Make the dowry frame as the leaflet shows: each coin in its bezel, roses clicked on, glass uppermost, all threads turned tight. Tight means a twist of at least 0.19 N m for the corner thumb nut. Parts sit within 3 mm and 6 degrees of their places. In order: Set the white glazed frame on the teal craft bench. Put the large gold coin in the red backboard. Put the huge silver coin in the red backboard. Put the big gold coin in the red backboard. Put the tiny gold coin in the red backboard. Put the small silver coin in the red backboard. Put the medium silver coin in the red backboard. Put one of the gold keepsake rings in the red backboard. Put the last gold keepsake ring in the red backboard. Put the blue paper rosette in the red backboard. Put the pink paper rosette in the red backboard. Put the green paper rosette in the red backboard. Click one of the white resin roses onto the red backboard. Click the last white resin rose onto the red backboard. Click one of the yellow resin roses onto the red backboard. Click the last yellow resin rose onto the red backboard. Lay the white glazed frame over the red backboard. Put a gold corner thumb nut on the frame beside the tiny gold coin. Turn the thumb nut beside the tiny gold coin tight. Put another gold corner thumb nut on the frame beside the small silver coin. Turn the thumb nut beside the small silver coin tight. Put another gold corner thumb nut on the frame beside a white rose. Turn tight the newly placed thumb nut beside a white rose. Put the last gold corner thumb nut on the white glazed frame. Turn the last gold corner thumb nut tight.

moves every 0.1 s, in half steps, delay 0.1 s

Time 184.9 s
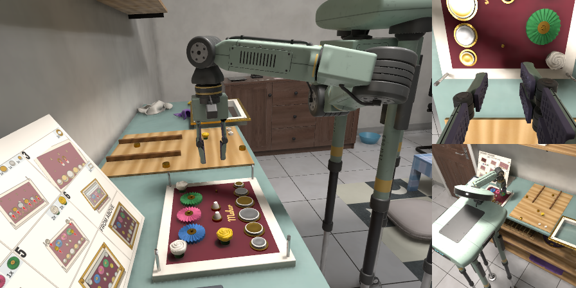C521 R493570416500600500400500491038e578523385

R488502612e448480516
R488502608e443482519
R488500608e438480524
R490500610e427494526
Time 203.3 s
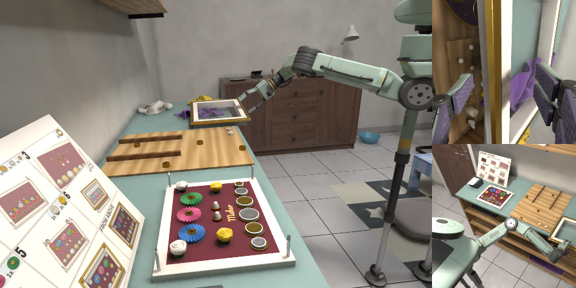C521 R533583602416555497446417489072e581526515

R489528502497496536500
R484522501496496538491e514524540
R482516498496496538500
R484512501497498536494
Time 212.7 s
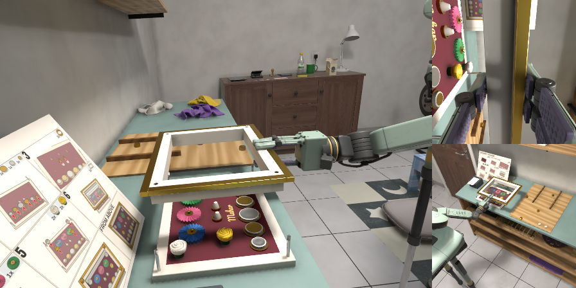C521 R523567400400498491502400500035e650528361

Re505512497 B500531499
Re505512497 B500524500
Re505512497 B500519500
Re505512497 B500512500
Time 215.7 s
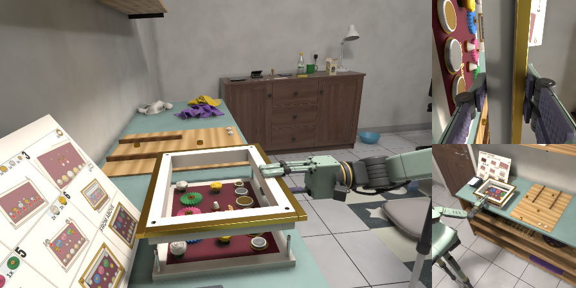C521 R525577385400498491502400500035e649535343

R500500500500500508500e503518495
R500504500e501522494
R500506500e499522496
R500506500e499516496
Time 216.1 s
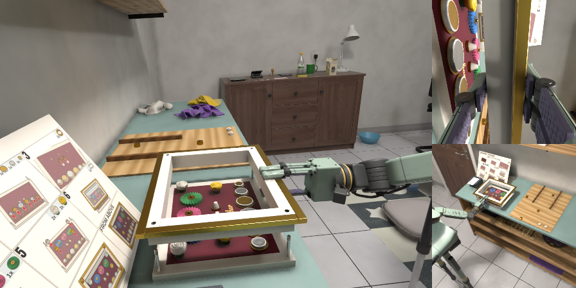C521 R525578385400497491503400500035e649536343

R500508502e501522494
R500506500e503524495
R500508500e503522495
R500508500e498518498
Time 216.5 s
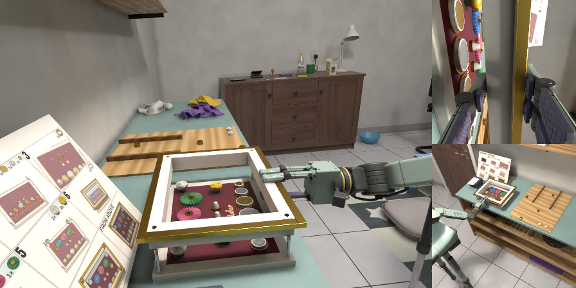C521 R525580385400496491504400498035e649538343

R500494500
hold
hold
hold
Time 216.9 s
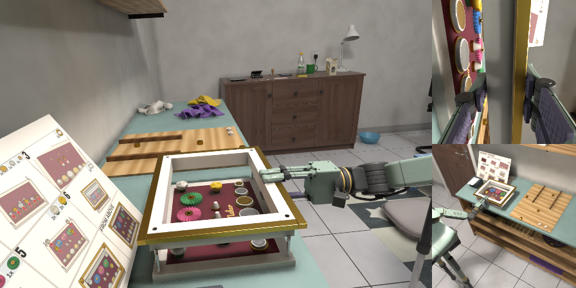C521 R525580385400497491503400499035e649538343

hold
hold
R500490500495498505500
R500484500
R500480500495500505500
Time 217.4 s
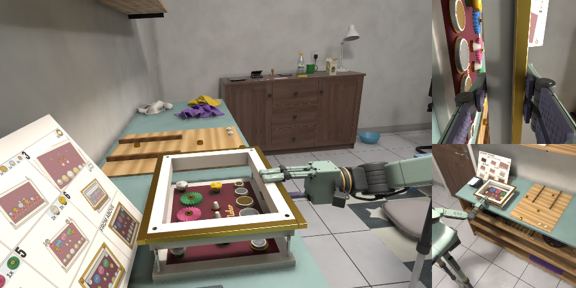C521 R525579385400497491503400499035e649538343

R500480500497500505500
hold
hold
hold
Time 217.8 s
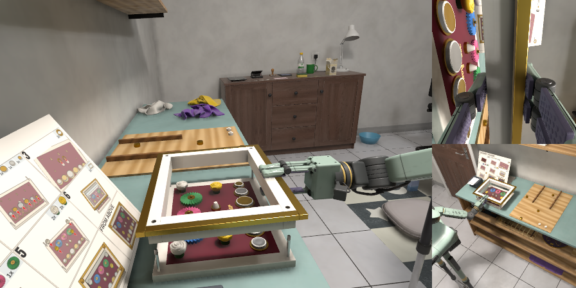C521 R525577385400498491502400502035e649535343

hold
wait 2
R500498500501500506500
R500502500503500507500
R500506500
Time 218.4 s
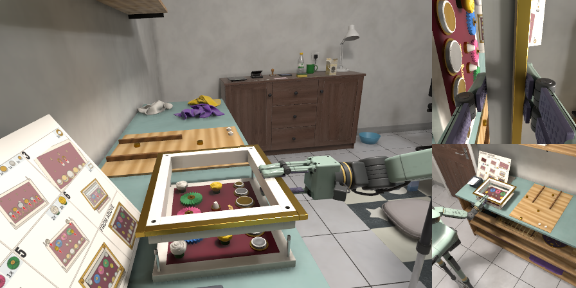C521 R525577385400497491502400502035e649535343

R502508500
R502506500
R500506500
R500508500
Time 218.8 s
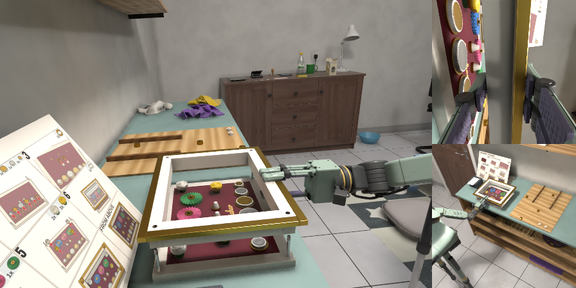C521 R525579385400497490503400500035e649538343

R500496500499500504500
hold
hold
hold
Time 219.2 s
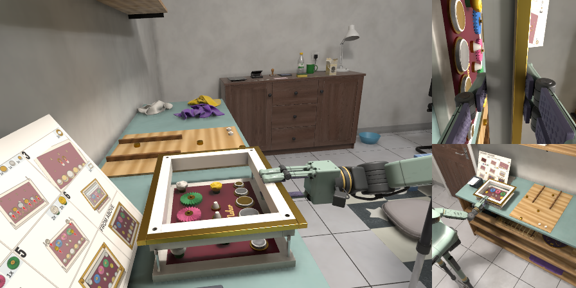C521 R525579385400497491503400499035e649538342

hold
hold
R500490500497500505500
R500486500
R500484502497500505500
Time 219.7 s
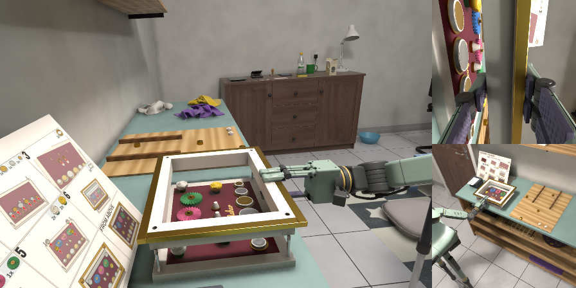C521 R525579385400497491503400500035e649538343

R500484500
R500488500
hold
hold
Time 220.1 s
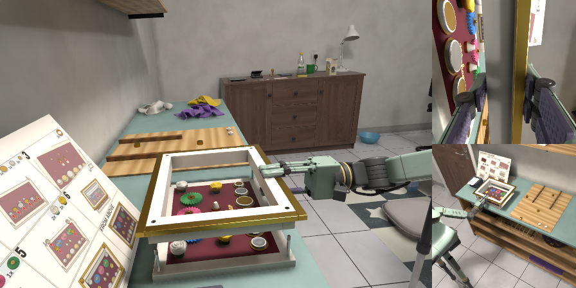C521 R525577385400498491502400502035e650536343

hold
R500500500
R502506500501498506500
R502508500
R500508502
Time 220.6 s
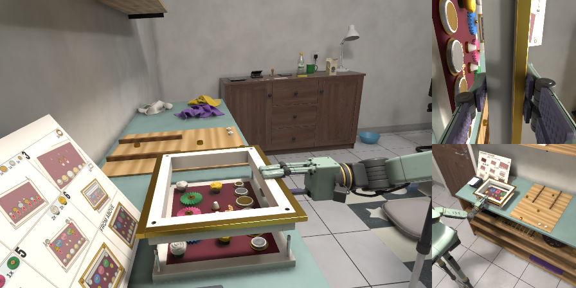C521 R525578385401497490503400501035e649537343

R500506502
R500510500
R500496500499500504500
hold
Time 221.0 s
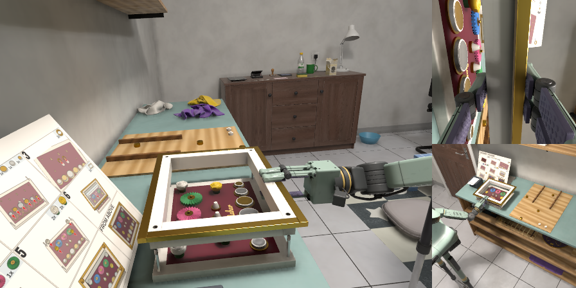C521 R525579385401496490505400499035e649541342

hold
hold
hold
hold
R500492500
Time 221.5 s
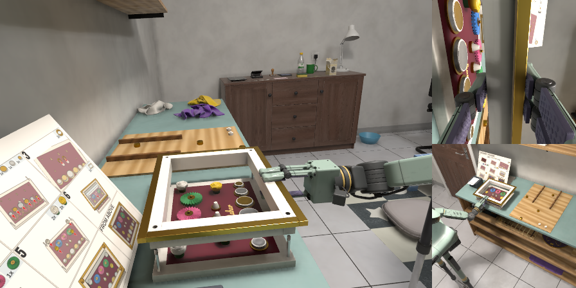C521 R525579385401497490503400500035e649539342

R500488500497502504500
R500484500
R500484500
hold
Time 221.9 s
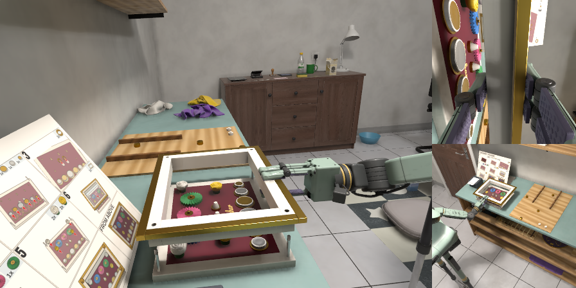C521 R525578385400498491502400501035e650537343

hold
hold
hold
R502500500501502506500
R502504500
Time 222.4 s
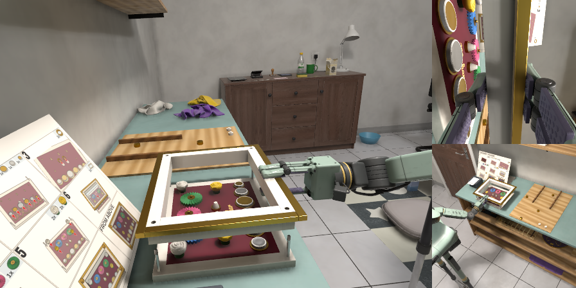C521 R524577385400498491502400501035e650536343

R500508498
R500508500
R500508502
R500496500
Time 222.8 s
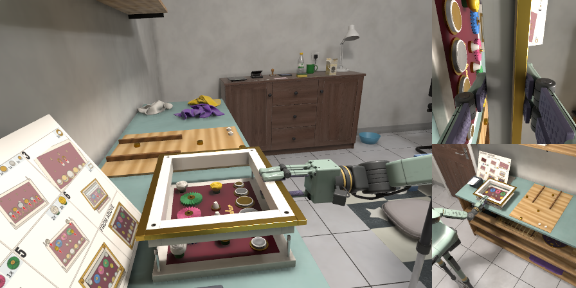C521 R525579385400497492503400500035e650539342

hold
R500494500497500505500
hold
hold
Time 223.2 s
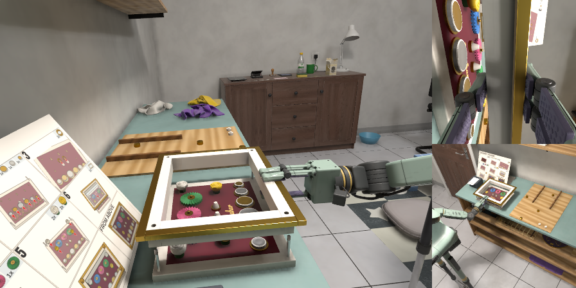C521 R525579385400497492503400500035e650539342

hold
R502490500
R502486502
R500482502
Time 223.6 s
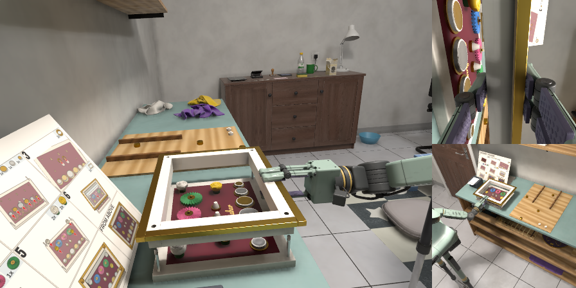C521 R525579385400498492502400500035e650539342

R500484500
hold
hold
hold
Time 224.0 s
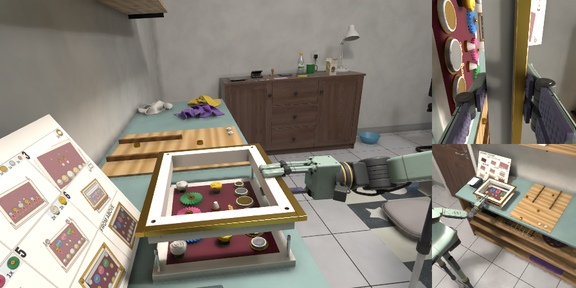C521 R525577385400498492502400500035e651537342

hold
R502500500501498506500
R502504500
R502508502
R500508502
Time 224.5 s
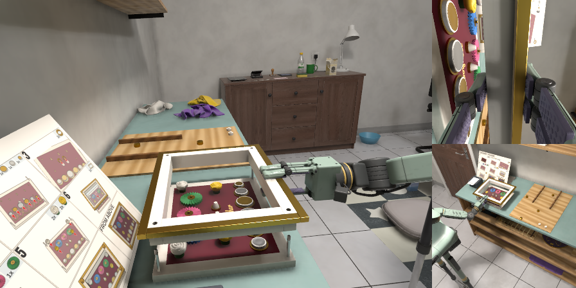C521 R525577385400497490503400500035e650538342

R500508500
R500508500
R502508500
R500496500497500505500
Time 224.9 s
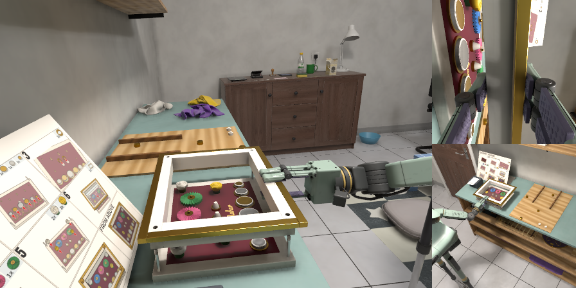C521 R525580385400497491503400499035e650541342

R500492500
hold
hold
hold
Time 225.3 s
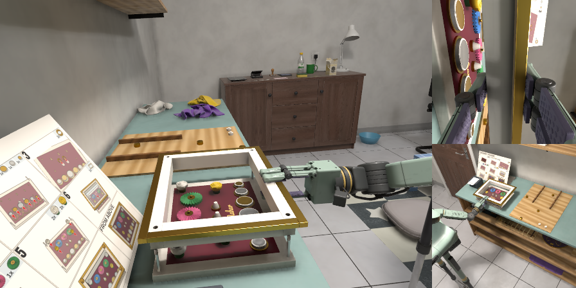C521 R525579385400497491503400499035e651541342

hold
R500490500495500503500
R498486500
R498484500
R498484498
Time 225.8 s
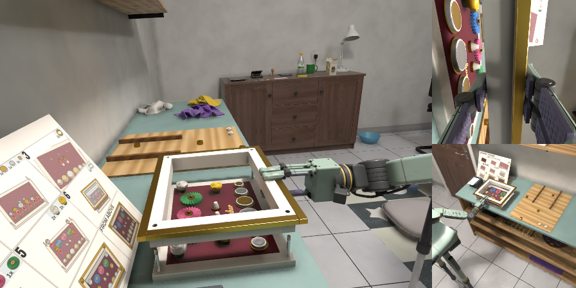C521 R525578385400498491502400501035e650539342

R500486500499500506500
R500492500
hold
hold
hold
